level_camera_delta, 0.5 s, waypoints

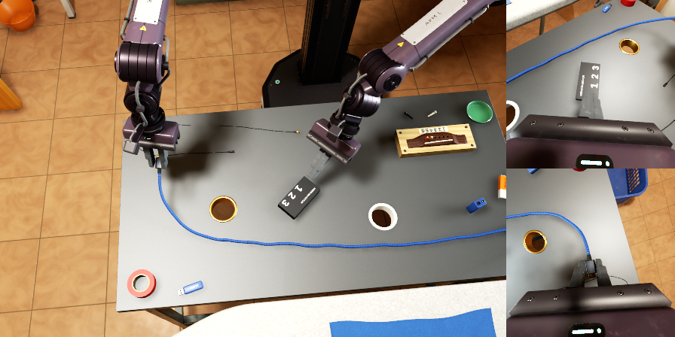R -238 930 434, -4 97 -26, -99 0 15, 19. L 128 967 420, -43 75 -50, -76 0 65, 0. Camera 1027, -1 91 41, 100 2 0

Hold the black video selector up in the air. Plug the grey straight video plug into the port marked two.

R511535507476483503481 L500503497500501500568
